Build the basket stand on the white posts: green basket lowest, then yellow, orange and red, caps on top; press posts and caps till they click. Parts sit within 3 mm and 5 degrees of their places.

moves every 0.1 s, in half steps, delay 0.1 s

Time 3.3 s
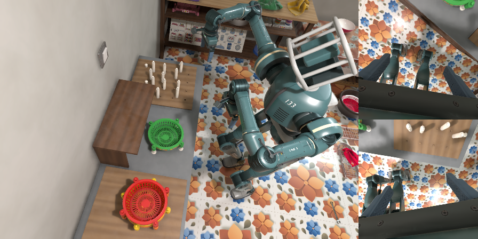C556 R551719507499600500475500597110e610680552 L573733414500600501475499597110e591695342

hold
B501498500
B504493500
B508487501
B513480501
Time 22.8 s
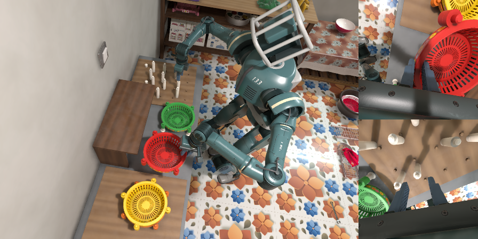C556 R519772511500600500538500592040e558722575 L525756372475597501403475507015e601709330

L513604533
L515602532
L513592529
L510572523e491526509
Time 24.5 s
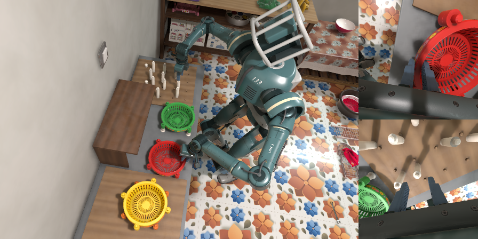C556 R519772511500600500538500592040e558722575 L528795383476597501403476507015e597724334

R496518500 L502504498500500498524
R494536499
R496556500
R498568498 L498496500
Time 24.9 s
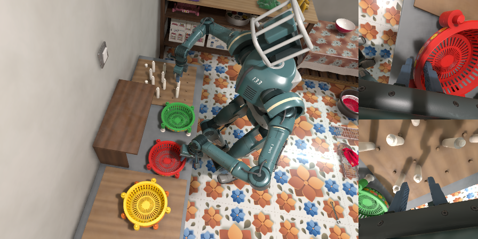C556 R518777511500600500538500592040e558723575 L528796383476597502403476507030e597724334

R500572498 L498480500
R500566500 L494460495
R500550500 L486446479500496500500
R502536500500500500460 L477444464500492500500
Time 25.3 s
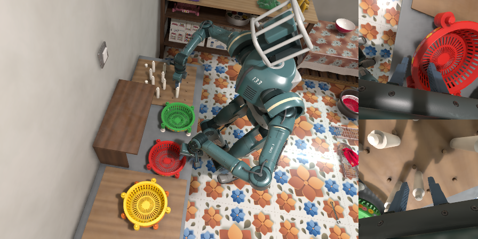C556 R518791511500600500538500592040e559727574 L528790382476597501403476507039e597723334

R500518500e498502498 L474458457500480500500
R500506500e496494500 L472476455500470500500
L465484444500464500500
L456480432500462500500
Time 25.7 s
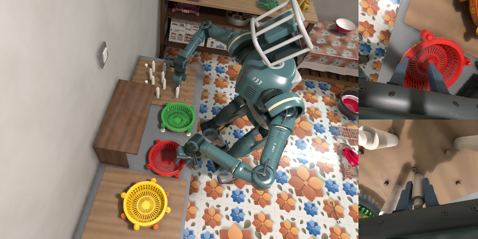C556 R518795511500600500538500592019e558728573 L522783373477597498403476491039e598719333

L451476425500462500500
L449476423500462500500
L451476423500462500500
R500496500 L451476423498462502500
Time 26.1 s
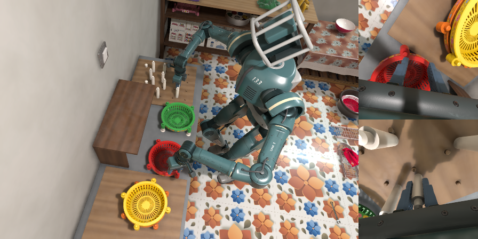C556 R518795511500600500538500592019e558728574 L512778357479597492409477465039e595717334

R500480500 L453476425498462502500
R500460500 L457478428500464500500
R500432498 L467482447500470500500
R501412494 L479492468498480500500
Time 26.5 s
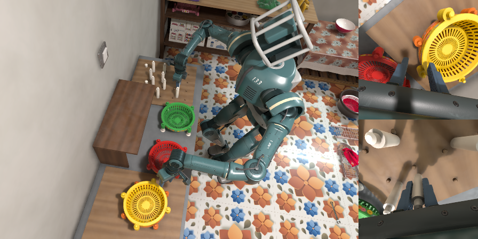C556 R518789511500600500538500592019e558727574 L503773342481597487422477442039e588716337

R502412484 L488504481498490502500
R504424474 L490512483
R505446468 L493512489
R505464468502500500500 L496506496500500500500
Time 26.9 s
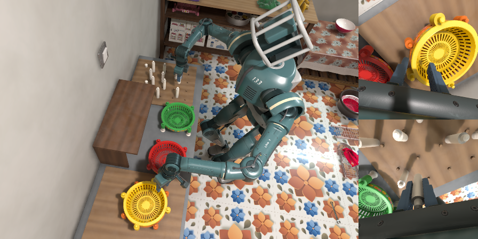C556 R519772507500600500538500592019e556723573 L500774338482597485426476437039e585716340

R508476461
R509484453
R509492451
R509498451
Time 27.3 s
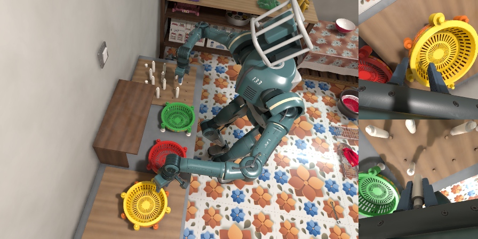C556 R521767499500600500538500592019e550726568 L500774338482597485426476437039e585716340

R512500437
R514500417e450510435
R520500399e441494426 L500500500
R520502395e442486416
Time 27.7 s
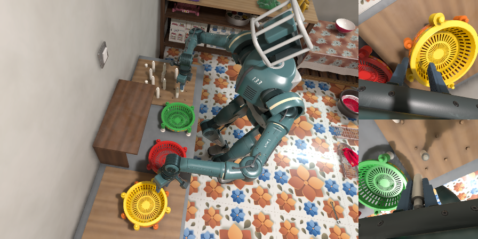C556 R523767484500600501538499592019e541729557 L500774338482597485426476437039e585716340

R520502393e447486408
R520502391e453488403
R520502391e462492396
R520502393
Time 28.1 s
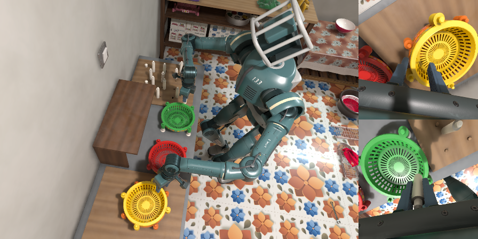C556 R528768461501600501538499592019e530726537 L500774338482597485426476437039e585716340

R520500391498498502500
R520500395e486484398
R517502405e491476409
R514502419e498484421
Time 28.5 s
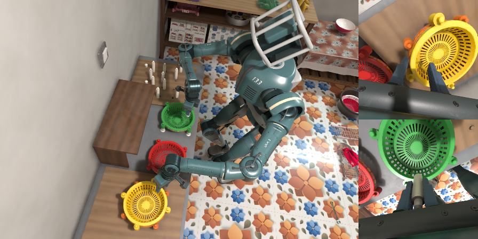C556 R532768439500600500538500593019e525725515 L500774338482597485426476437039e585716340

R511510445
R507516469
R501514488
hold
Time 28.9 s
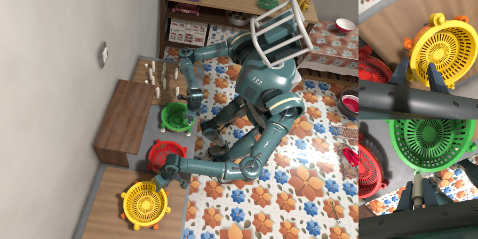C556 R534770429500600500538500593019e525724503 L500774338482597485426476437039e585716340

hold
R500500500
R502502500
R504516498
R508528497
R508532497
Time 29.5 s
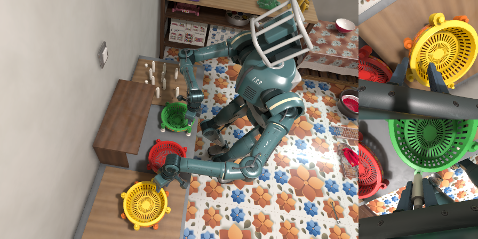C556 R534772429500600500538500593019e526725503 L500774338482597485426476437039e585716340

R506528497
R502526498
R500524500
R500526500
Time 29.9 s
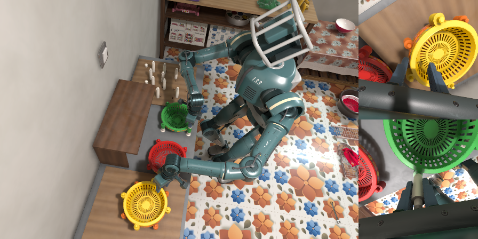C556 R536778428500600500538500593019e527728502 L500774338482597485426476437039e585716340

R500528500
R500526500
R500536500
hold
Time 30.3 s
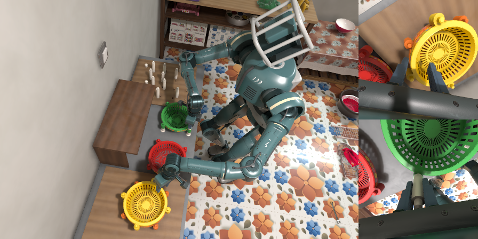C556 R536781428500600499538501593019e527730502 L500774338482597485426476437039e585716340

R500536500
hold
hold
R500518500
R500504500502502500521
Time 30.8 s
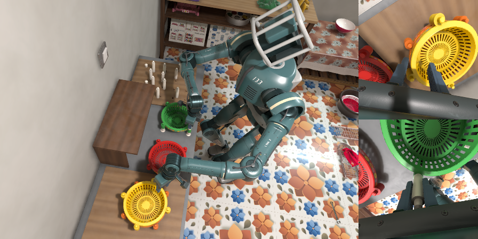C556 R536781428500600499538500593019e527730502 L500774338482597485426476437039e585716340

R500500500
R502498500
hold
R500496500
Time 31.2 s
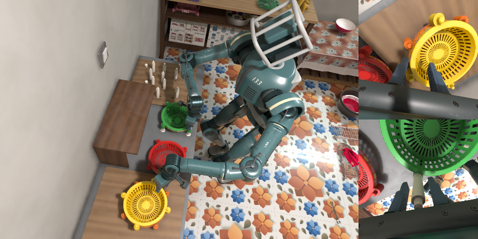C556 R536781428500600500538500592040e527730502 L500774338482597485426476437039e585716340

R498480500e496484502
R500458500e492472499
R500432500
R500420502
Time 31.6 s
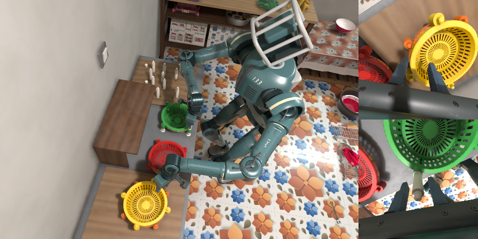C556 R536775428500600500538500592040e527727502 L500774338482597485426476437039e585716340

R495426512500498500500
R494444525500496500500e488456523
R491470533e489458533
R488490537500498500500e492472541
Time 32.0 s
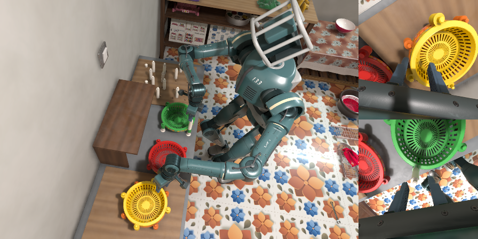C556 R535761431500600500537500593040e524719503 L500774338482597485426476437039e585716340

R485502551500496500500e497492554
R481506569500494500500e501504570
R477510588500490500500
R474516600502488498500
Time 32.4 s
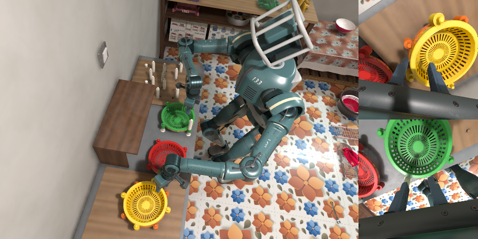C556 R531761443500600499534501594040e524716515 L500774338482597485426476437039e585716340

R472518604502488498500
R470518606500488500500
R472518606500488500500
R472518608500488500500
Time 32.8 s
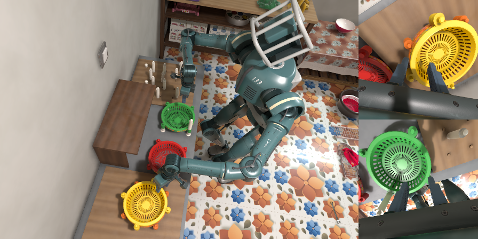C556 R525765465500600499525501597040e528718537 L500774338482597485426476437039e585716340

R472518606502488500500
R472516602502488500500
R475516592500490500500
R479514576500490500500
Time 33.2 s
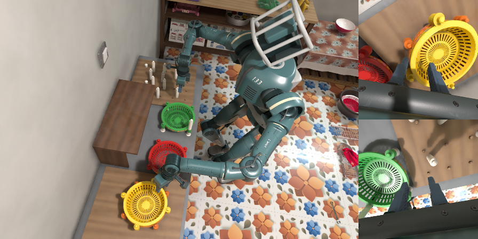C556 R520769487499600500516500599040e538717557 L500774338482597485426476437039e585716340

R485518551
R491522529
R497516514
hold
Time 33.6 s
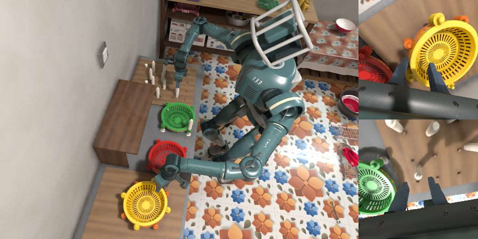C556 R517772497499600500513500599040e545717566 L500774338482597485426476437039e585716340

hold
hold
R500518498
R500536498500500498500
R500556498
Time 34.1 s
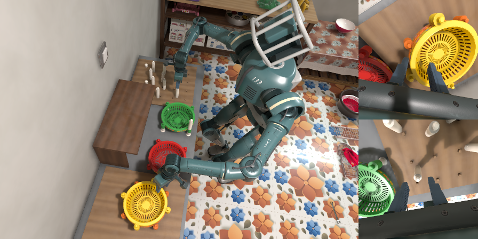C556 R517775497499600500513500599040e545717566 L500774338482597485426476437039e585716340

R500568498
R502572498
R502564498
R500550498
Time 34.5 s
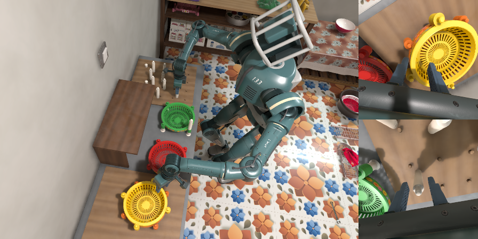C556 R517789496500600501513499599040e545722565 L500774338482597485426476437039e585716340

R500536498498500500500
R500518500
R500506500
hold
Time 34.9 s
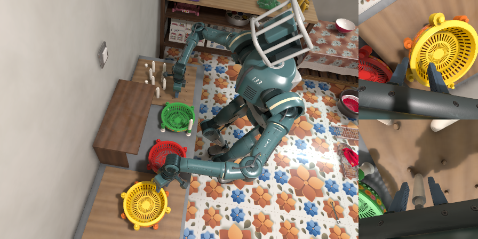C556 R517795496500600500513500599040e546725564 L500774338482597485426476437039e585716340

R500500500500500500460
hold
hold
hold
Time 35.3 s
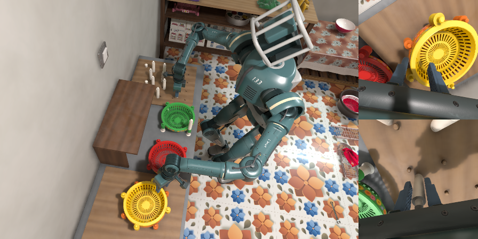C556 R517795496500600500513500599022e546725564 L500774338482597485426476437039e585716340

hold
hold
R500496500
R498480496
R497460490
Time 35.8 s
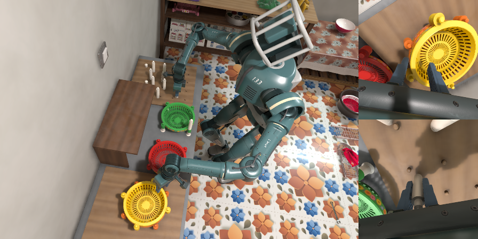C556 R517795496500600500513500599019e546725564 L500774338482597485426476437039e585716340

R489442467
R482436440e456486454
R474436419502500500500
R471444409
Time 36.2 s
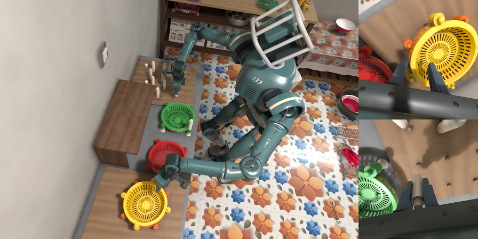C556 R515784490500600499513501599019e541723559 L500774338482597485426476437039e585716340

R468452398
R468462394
R468472392
R468480392
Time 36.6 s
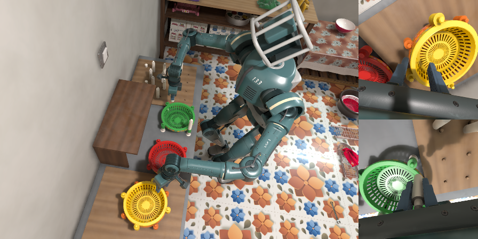C556 R509774469501600500513500599019e530722540 L500774338482597485426476437039e585716340

R466482390e473486389
R466484392500500502500
R469486401
R474490415
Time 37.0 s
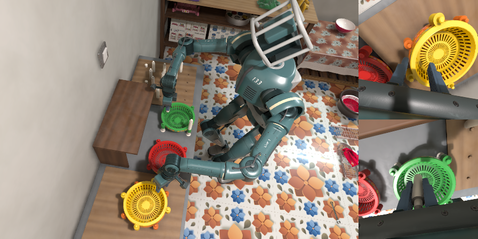C556 R502770447501600501513499599019e524720518 L500774338482597485426476437039e585716340

R481502444
R487512469
R493514487
R498506496
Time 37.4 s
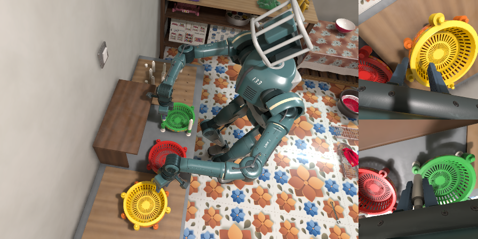C556 R498770434501600500513499599019e524719503 L500774338482597485426476437039e585716340

hold
hold
hold
hold
R500518500
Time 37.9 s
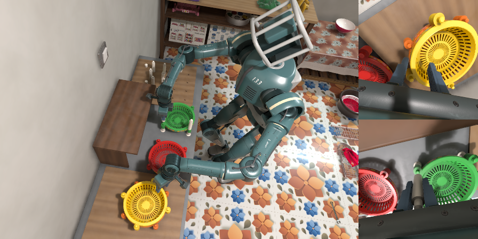C556 R498771433501600500513500599019e524719503 L500774338482597485426476437039e585716340

R498534500
R498538500
R498530500
R500526500
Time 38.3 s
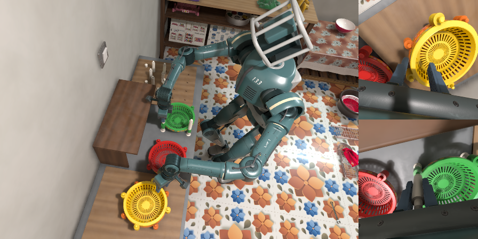C556 R498776433501600500513500599019e525722502 L500774338482597485426476437039e585716340

R500526500
R500530500
R500530500
R500536500
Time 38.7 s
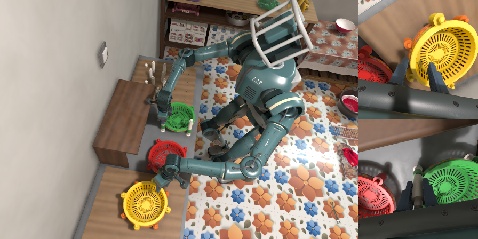C556 R497781433501600500513500599019e526724502 L500774338482597485426476437039e585716340

R500546500e506514503
R500546500
R500546500500500500500
hold
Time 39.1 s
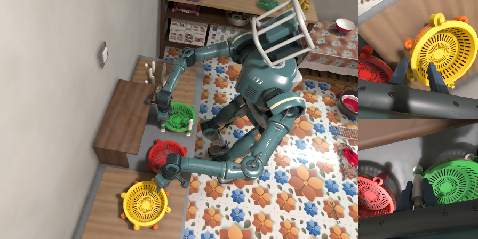C556 R498781433500600500513500599019e526724502 L500774338481597485426476437039e585716340

hold
R500524500
R500506500500500500521
R500502500
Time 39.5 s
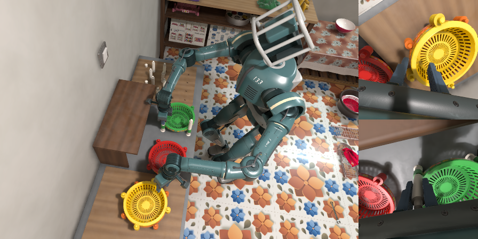C556 R498781433500600500513500599019e526724502 L500774338482597485426476437039e585716340

hold
R502494500
R500494500
R498478500
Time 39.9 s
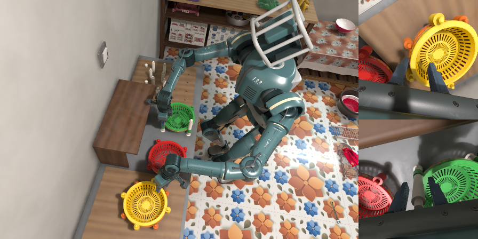C556 R498781433500600500513500599040e526724502 L500774338482597485426476437039e585716340

R500454500
R500426500
R500414502
R499426512
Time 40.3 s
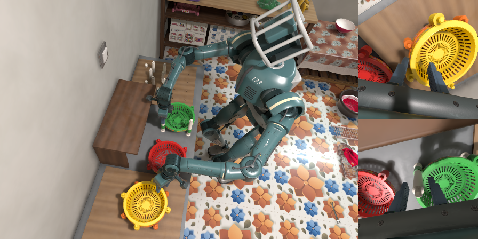C556 R498772433500600500513500599040e525720503 L500774338482597485426476437039e585716340

R500450524e494472524
R499476534
R500494544
R500506566
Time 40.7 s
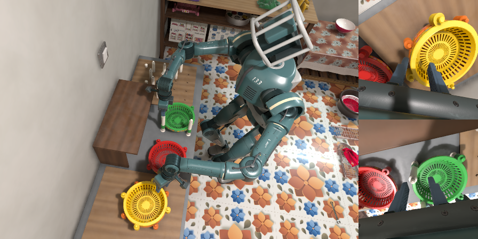C556 R497761437500600500513500599040e523714507 L500774338482597485426476437039e585716340

R497512590
R498514608
R499516612e518506602
R499516616e526500605
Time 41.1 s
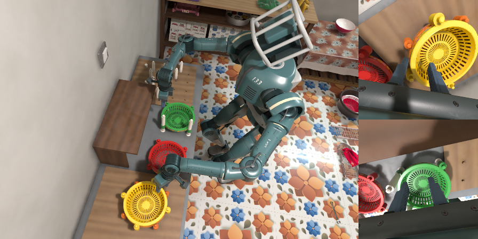C556 R497763454500600499513501599040e524717524 L500774338482597485426476437039e585716340

R499518616
R499518618
R499516618
R499516616
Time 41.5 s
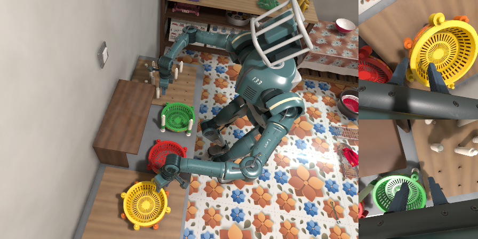C556 R497766479500600499513501599040e531717545 L500774338482597485426476437039e585716340

R497516616
R498514608
R499514594
R500518566
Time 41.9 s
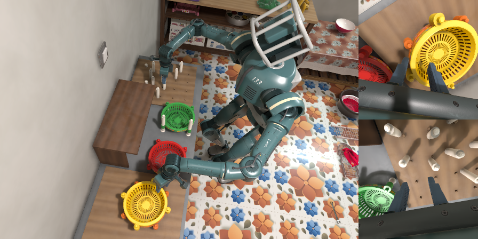C556 R496769503499600500513500599040e542717562 L500774338482597485426476437039e585716340

R498522538
R498516516
hold
R500500500
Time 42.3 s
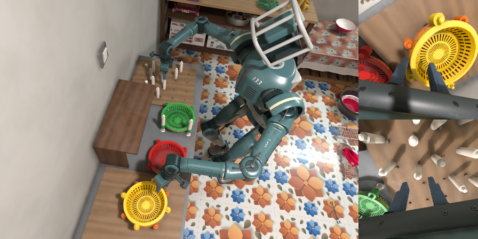C556 R496773513500600500513500599040e547717568 L500774338482597485426476437039e585716340

hold
R500504498
R500516500e498500498
R500534500e498502498
R500554500
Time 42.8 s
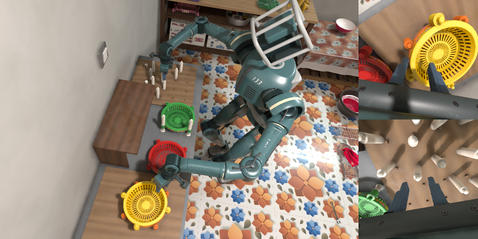C556 R496775513500600500513500599040e547717568 L500774338482597485426476437039e585716340

R500568498500500498500
R500570498
R498564498
R498550500
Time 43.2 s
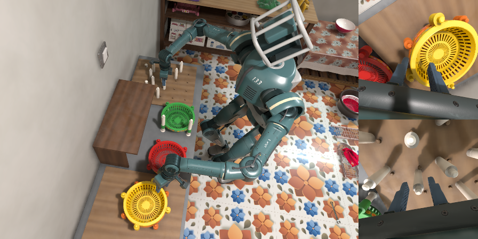C556 R496788512501600500513500599040e546720566 L500774338482597485426476437039e585716340

R500536500
R500518500
R500506500
R500500500
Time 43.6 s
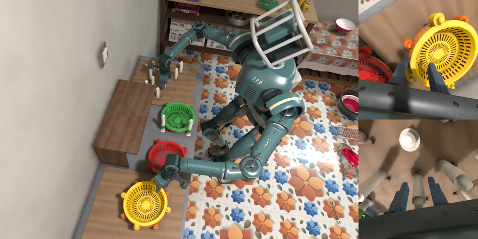C556 R496795512500600500513500599040e546723565 L500774338482597485426476437039e585716340

R500500500500500500460
hold
hold
hold
hold
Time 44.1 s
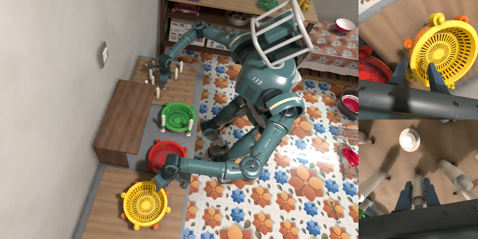C556 R496795512500600500513500599019e546723565 L500774338482597485426476437039e585716340

hold
R500496500
R504480496
R509462491
R525452472
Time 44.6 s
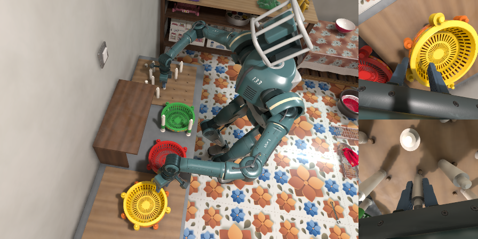C556 R496793512501600500513500599019e546723565 L500774338482597485426476437039e585716340

R545452452
R563458434
R570464424e483494484
R574468421
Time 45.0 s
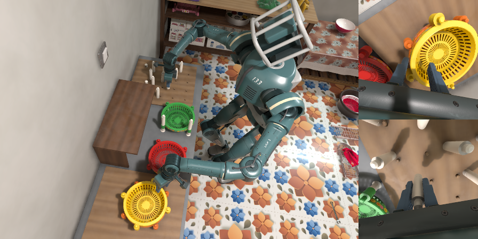C556 R504784503500600500513500599019e546721565 L500774338482597485426476437039e585716340

R576468421
R576468419
R574468419
R576468419
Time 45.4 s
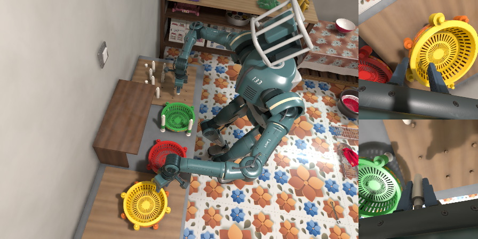C556 R520777487500600500513500599019e540722559 L500774338482597485426476437039e585716340

R574468423500500500500e458500432
R567470428e461498430
R556478441
R538494459
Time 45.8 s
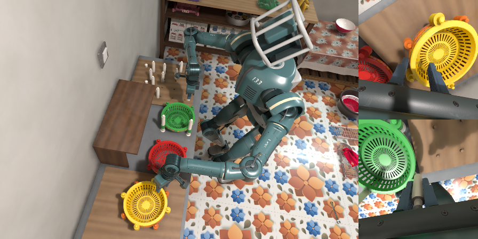C556 R535771471500600501513499599019e532722545 L500774338482597485426476437039e585716340

R520508476
R509510489
hold
hold
